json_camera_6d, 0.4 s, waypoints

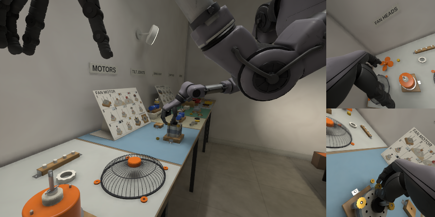R 33 80 890, -4 98 19, -100 -3 -7, 12, tips 14 34 124, 22 61 125, 5 59 125, -12 42 56, -28 39 51. L -142 -87 224, -5 98 20, 100 4 5, 96, tips 15 12 123, 26 -105 124, 5 -106 125, -16 -106 122, -40 -102 103. Base. Camera 360, 5 -98 -20
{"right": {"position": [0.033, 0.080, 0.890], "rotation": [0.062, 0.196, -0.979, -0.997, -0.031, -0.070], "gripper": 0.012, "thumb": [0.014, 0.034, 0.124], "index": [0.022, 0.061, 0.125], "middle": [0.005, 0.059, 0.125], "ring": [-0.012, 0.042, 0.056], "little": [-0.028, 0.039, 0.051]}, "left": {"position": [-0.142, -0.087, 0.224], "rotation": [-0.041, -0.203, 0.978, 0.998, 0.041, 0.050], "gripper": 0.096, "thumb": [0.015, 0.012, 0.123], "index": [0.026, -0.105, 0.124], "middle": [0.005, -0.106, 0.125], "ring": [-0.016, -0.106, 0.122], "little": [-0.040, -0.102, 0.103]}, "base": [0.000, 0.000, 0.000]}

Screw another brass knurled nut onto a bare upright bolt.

{"right": {"position": [0.029, 0.080, 0.889], "rotation": [-0.733, 0.095, -0.674, -0.678, -0.182, 0.712], "gripper": 0.000, "thumb": [0.017, 0.046, 0.120], "index": [0.022, 0.056, 0.123], "middle": [0.005, 0.054, 0.123], "ring": [-0.012, 0.042, 0.056], "little": [-0.027, 0.039, 0.051]}, "left": {"position": [-0.143, -0.088, 0.223], "rotation": [-0.041, -0.202, 0.979, 0.998, 0.042, 0.050], "gripper": 0.096, "thumb": [0.015, 0.012, 0.123], "index": [0.026, -0.105, 0.124], "middle": [0.005, -0.106, 0.125], "ring": [-0.016, -0.106, 0.122], "little": [-0.040, -0.102, 0.103]}, "base": [0.000, 0.000, 0.000]}
